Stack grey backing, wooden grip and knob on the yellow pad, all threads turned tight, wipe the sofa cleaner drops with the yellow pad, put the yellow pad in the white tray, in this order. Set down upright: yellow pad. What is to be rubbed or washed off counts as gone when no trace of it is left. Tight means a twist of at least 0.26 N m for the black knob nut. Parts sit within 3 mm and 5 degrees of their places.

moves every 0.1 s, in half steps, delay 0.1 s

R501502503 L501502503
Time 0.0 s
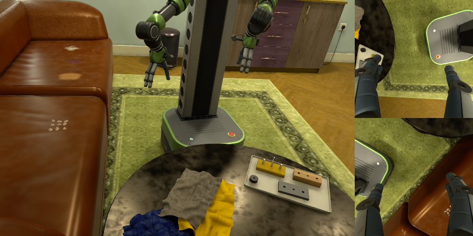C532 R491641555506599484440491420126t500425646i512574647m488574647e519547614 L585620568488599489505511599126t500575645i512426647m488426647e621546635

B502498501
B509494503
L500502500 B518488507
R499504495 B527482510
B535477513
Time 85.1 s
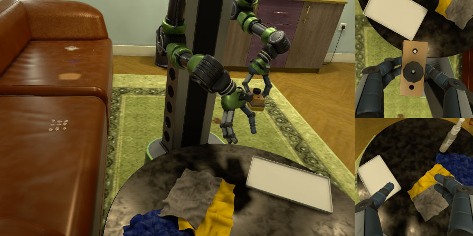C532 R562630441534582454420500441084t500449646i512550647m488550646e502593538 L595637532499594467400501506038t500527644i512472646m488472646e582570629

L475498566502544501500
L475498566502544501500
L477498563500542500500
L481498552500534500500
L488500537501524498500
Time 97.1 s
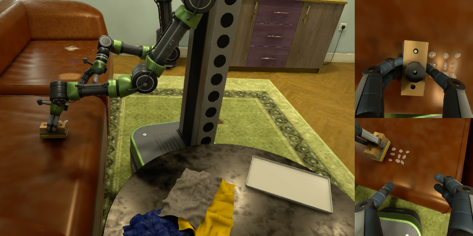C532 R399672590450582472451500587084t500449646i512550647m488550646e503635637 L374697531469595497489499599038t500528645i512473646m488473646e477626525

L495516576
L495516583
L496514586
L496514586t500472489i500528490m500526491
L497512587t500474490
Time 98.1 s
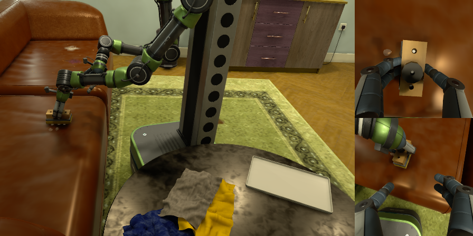C532 R399672590450582472451500587084t500449646i512550647m488550646e503635637 L369697565468595496489500599038t500526644i512471646m488471646e471622538

L500512556
L501510533
hold
hold
hold
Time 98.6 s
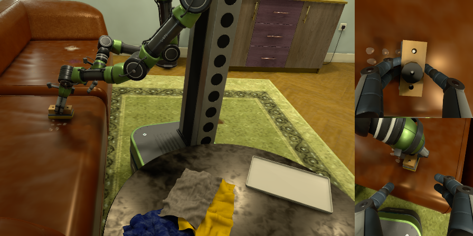C532 R399672590450582472451500587084t500449646i512550647m488550646e503635637 L369697573468595497489500599038t500526644i512471646m488471646e469620541

hold
hold
L508512491
L508512475
L512512449
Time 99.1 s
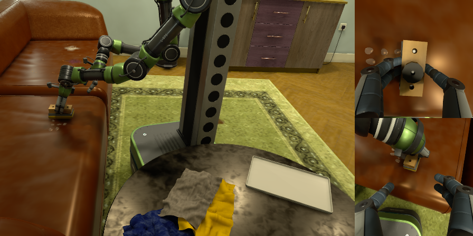C532 R399672590450582472452500587084t500449646i512550647m488550646e503635637 L369697573468595497490499599038t500528645i512473645m488473645e469621540

L515514428t500471489i500526491m500524493
L517514412t500468488i500523492m500520494
L517514408
L517514408t500466488i500521493m500517495
L516514410
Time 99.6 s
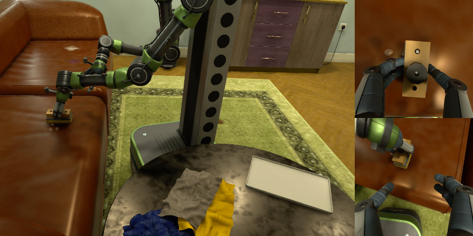C532 R399672590450582472451500587084t500449646i512550647m488550646e503635637 L370697556468595498490498599038t500532645i512476645m488477645e473624533

L515512411
L516514410
L516514410
L517514412
L516512426
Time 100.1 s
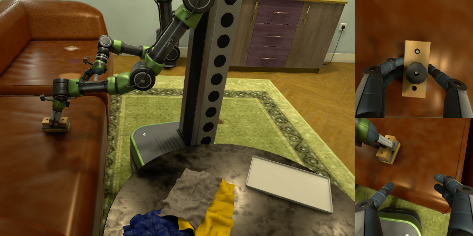C532 R399672590450582472451500587084t500449646i512550647m488550646e503635637 L372697538468595498490498599038t500532645i512476645m488477645e476625527

L514512441
L510512464
hold
hold
hold
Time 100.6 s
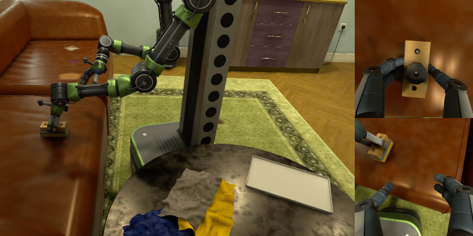C532 R399672590450582472451500587084t500449646i512550647m488550646e503635637 L373697532468595498490498599038t500532645i512476645m488477645e476625524

hold
hold
L506498494
L509480493
L512448488
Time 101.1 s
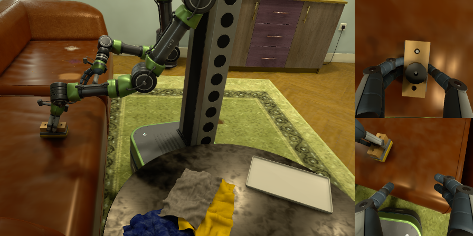C532 R399672590450582472451500587084t500449646i512550647m488550646e503635637 L374697531469595497490499599038t500530645i512475645m488475646e477626524

L516416484
L529396475500502500500t500468487m500521493
L543392467500506500500
L553402457500508500500
L556416452500510500500
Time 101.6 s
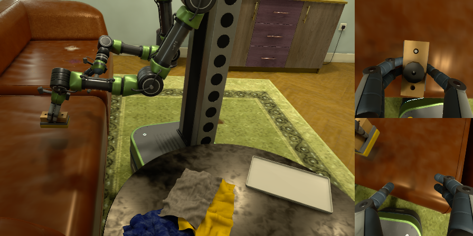C532 R399672590450582472451500587084t500449646i512550647m488550646e503635637 L381675525468595498492499600038t500529645i512474646m488474646e485629523

L547442460
L532462473498506499500
L520482486
hold
hold
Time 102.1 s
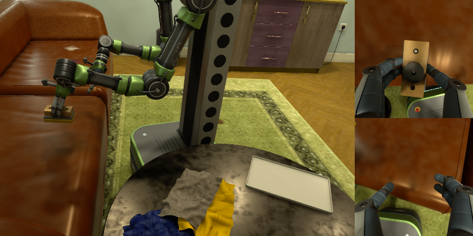C532 R399672590450582472451500587084t500449646i512550647m488550646e503635637 L388666519469595499496500600038t500529645i512474646m488474646e488631522

hold
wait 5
B499501500
B496502500
B492504500
B487507500
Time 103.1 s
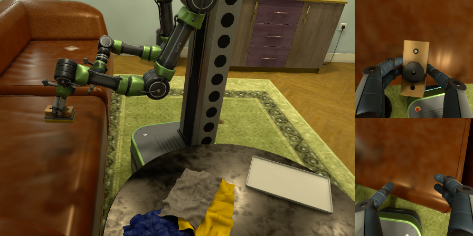C532 R401672589450582472451500587084t500449646i512550647m488550646e505635637 L389667518469595499496500600038t500529645i512474646m488474646e490631521

B483510500
B479513501
B475515501
B471517501
B467518501
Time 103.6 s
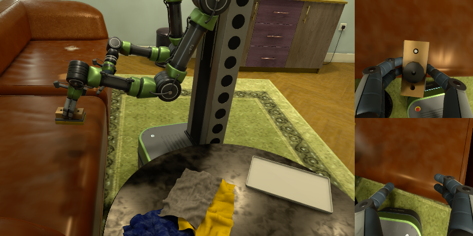C532 R415672586450582472451500587084t500449646i512550647m488550646e519635634 L403667515469595499496500600038t500529645i512474646m488474646e504631519

B463520501
B460523500
B457525500
B454527501
B451528502
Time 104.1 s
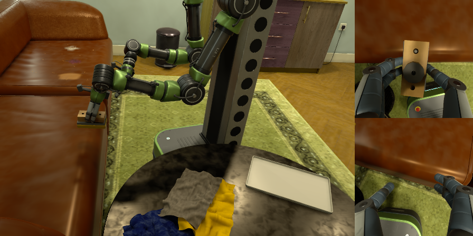C532 R440672582450582472451500587084t500449646i512550647m488550646e544635630 L429667511469595499496500600038t500529645i512474646m488474646e530631514

B448530501
B445531501
B443532501
B441533501
B440535501
